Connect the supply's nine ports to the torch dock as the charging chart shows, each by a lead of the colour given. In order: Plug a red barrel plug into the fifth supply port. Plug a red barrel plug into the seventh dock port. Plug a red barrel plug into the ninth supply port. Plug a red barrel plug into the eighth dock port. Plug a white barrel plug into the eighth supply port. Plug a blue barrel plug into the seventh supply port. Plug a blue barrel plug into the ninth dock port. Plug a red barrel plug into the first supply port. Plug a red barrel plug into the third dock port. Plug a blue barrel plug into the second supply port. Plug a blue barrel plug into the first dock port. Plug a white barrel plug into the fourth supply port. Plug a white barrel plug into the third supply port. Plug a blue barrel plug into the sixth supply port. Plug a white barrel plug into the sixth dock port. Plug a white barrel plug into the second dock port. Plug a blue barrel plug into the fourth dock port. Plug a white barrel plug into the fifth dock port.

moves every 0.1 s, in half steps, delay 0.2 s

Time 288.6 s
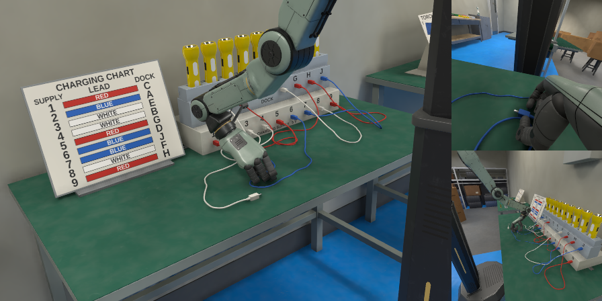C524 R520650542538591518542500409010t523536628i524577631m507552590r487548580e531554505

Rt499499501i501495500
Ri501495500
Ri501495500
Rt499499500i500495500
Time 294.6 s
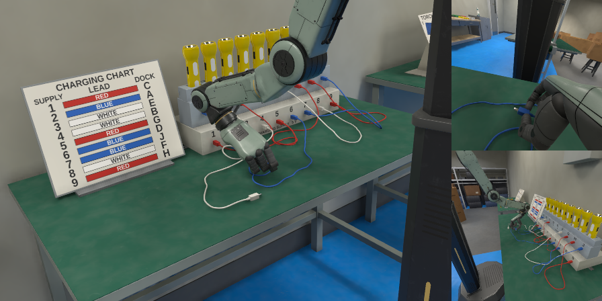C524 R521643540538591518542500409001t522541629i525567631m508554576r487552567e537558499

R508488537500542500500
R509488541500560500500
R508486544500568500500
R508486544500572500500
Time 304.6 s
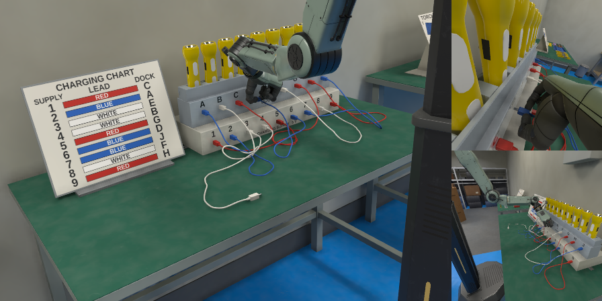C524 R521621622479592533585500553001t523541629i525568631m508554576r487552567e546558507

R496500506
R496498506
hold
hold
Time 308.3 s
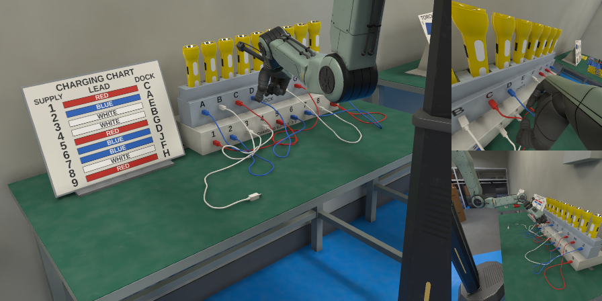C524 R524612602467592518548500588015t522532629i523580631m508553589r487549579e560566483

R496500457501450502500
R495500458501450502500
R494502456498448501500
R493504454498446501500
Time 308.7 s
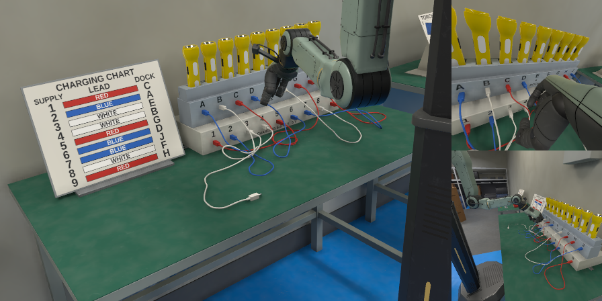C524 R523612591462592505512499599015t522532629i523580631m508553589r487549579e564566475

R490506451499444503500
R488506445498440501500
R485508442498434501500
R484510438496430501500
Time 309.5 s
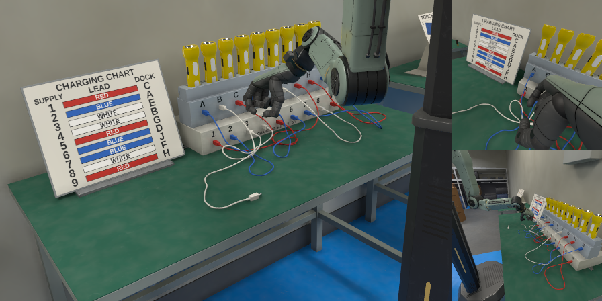C524 R518614567472592474430499572015t522532629i523580631m508553589r487549579e564566478

R471516413496426499500
R468520403496436499500
R465522394497450499500
R469522399497472499500
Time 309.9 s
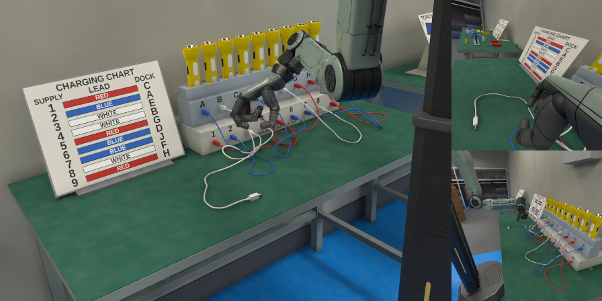C524 R512618546493592461401500516015t522532629i523580631m508553589r487549579e562566483

R473520412
R480516433
R488512456
R493506479
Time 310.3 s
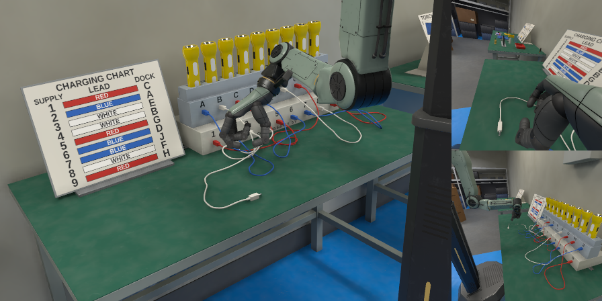C524 R507622527501592461400500499015t522532629i523580631m508553589r487549579e563567474

hold
hold
hold
B500500499
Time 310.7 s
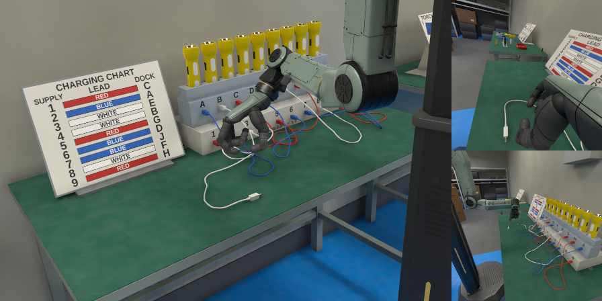C524 R505623522501592460400500499015t522532629i523580631m508553589r487549579e565567469

B500500495
B500500488
B500500481
B500500474
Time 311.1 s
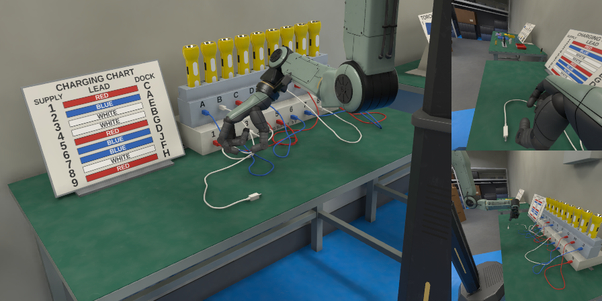C524 R506623522500592460400500500015t522532629i523580631m508553589r487549579e565567469

B500500468
B500500463
B500500458
R503500501 B500500453
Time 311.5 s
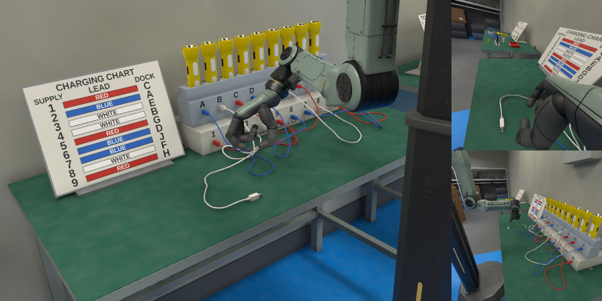C524 R511623528497592460400500509015t522532629i523580631m508553589r487549579e566567470

B500500448
B500500444
B500500441
B500500438
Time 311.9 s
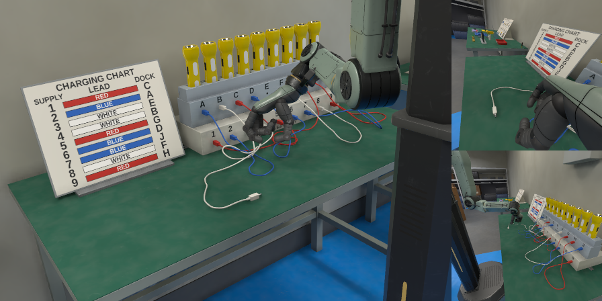C524 R522623537492592461402500521015t522532629i523580631m508553589r487549579e568567472

B500500435
B500500433
B500500433
B500500433
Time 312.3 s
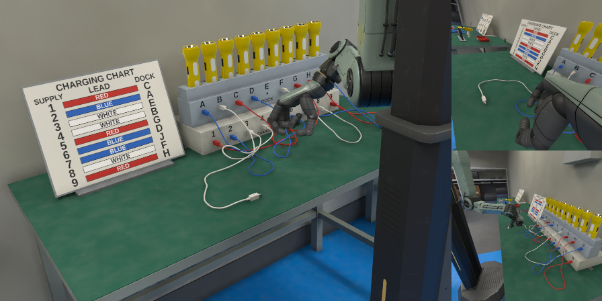C524 R540623547483592463409500542015t522532629i523580631m508553589r487549579e571567474

B500500433
B500500434
B500500435
B500500437
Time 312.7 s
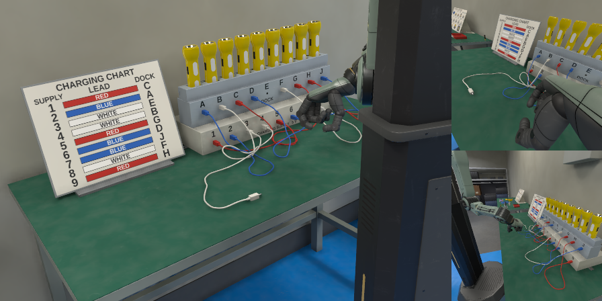C524 R560623553476592468420500560015t522532629i523580631m508553589r487549579e575567476

B500500440
B500500444
B500500448
B500500452
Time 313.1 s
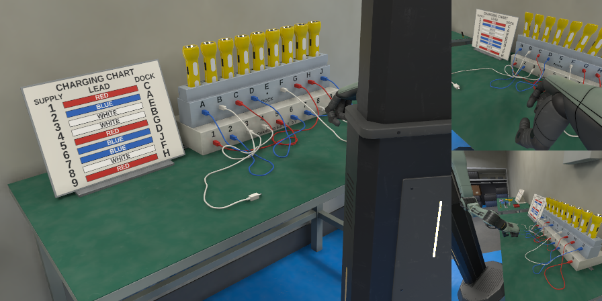C524 R579623555470592473433500574015t522532629i523580631m508553589r487549579e579567476

B500500457
B500500462
R498500501 B500500468
B500500474
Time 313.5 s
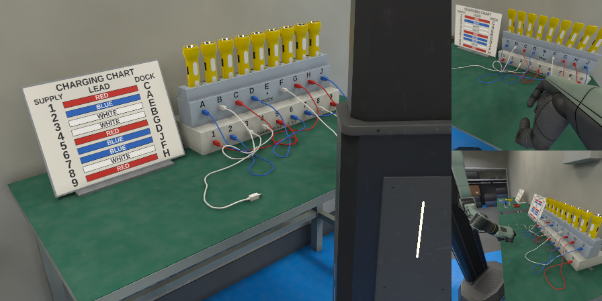C524 R592623555467592477443500582015t522532629i523580631m508553589r487549579e582567476

B500500481
B500500487
R498500501 B500500493
hold
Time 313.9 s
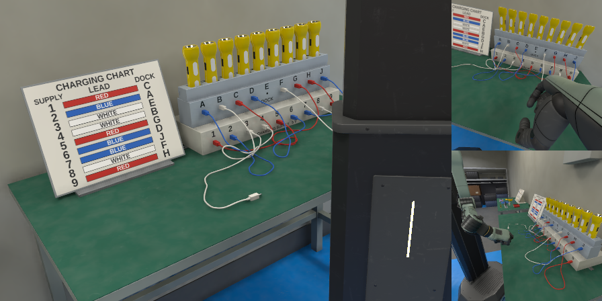C524 R600623553465592480450500587015t522532629i523580631m508553589r487549579e583567476

hold
R497500503
R480500515
R459500530
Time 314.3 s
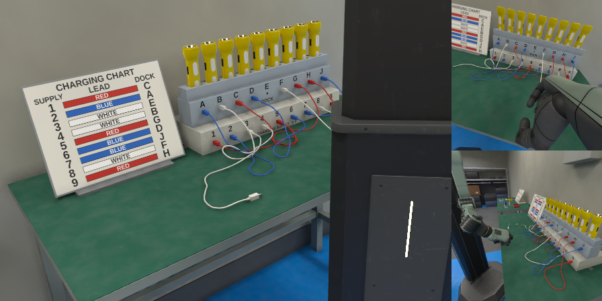C524 R600623553465592480451500587015t522532629i523580631m508553589r487549579e584567476

R432498543
R412498552
R397498552
R390498549503498501500
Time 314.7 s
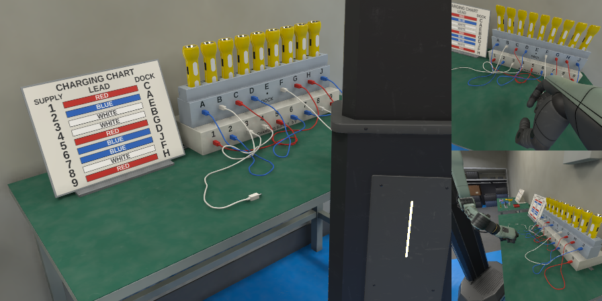C524 R589623561466592479451501587015t522532629i523580631m508553589r487549579e584567475

R384498538503482501500
R380498526501462504500
R383500515501444504500
R387502503501432504500
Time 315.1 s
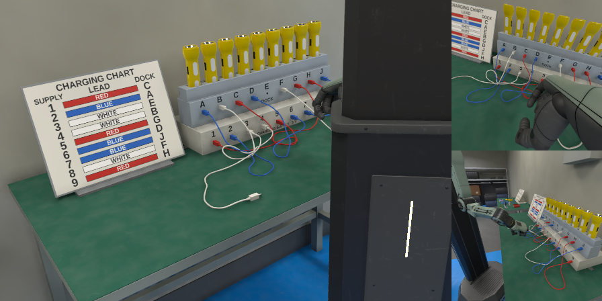C524 R564623570469592475442502581015t522532629i523580631m508553589r487549579e584567477

R396500490501426504500
R405500478501426502500
R414502467501426502500
R419504459499426503500
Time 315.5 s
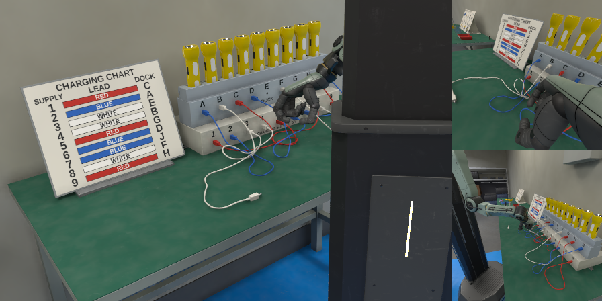C524 R541624569484591463409501541015t522532629i523580631m508553589r487549579e584565495

R426504453499426503500
R432506446499424503500
R438508440498424501500
R441508435498424501500
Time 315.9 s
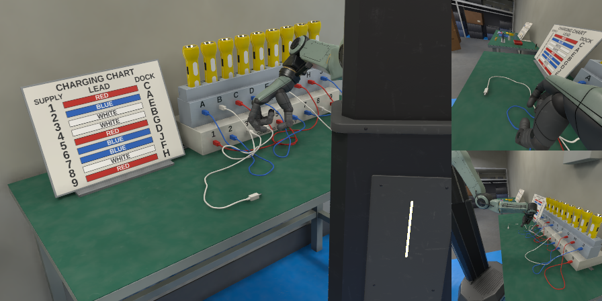C524 R525625559507591460401501485015t522532629i523580631m508553589r487549579e576561509

R445510428498426501500
R451512421498426501500
R456516417498426501500
R459520414498426501500
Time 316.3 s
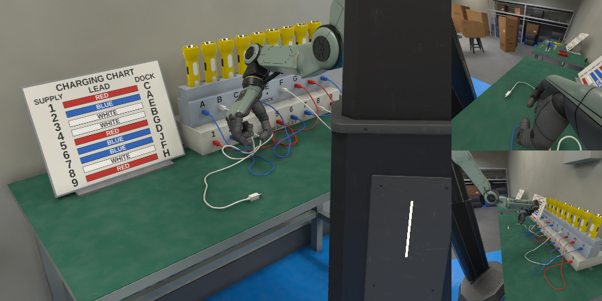C524 R513628545529591469425501434015t522532629i523580631m508553589r487549579e562556515

R464524409498426501500
R470530407498426501500
R477538417500434500500
R484542432500448500500
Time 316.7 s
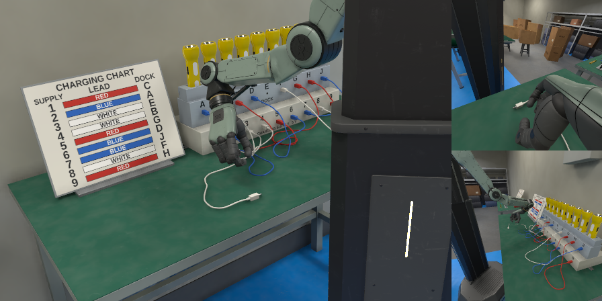C524 R505633526541591489474500403015t522532629i523580631m508553589r487549579e547553511

R491540454498470501500
R495534478499490503500
R498520494
R500506500
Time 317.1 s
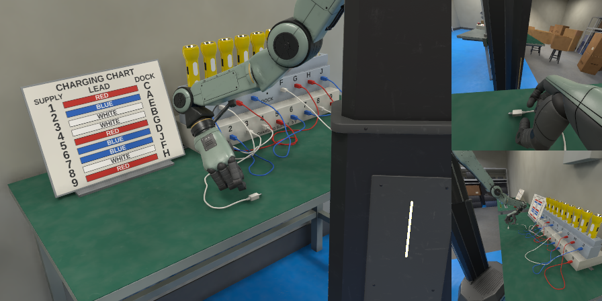C524 R502641514543590503507500400015t522532629i523580631m508553589r487549579e536550505

hold
R499500498
R499500498500500500500
R501500502
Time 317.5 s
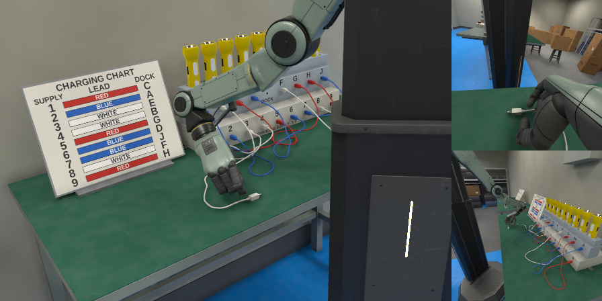C524 R502643513542591503507500400015t522532629i523580631m508553589r487549579e535549505

hold
R508502498
R518506492500498500500
R525516488
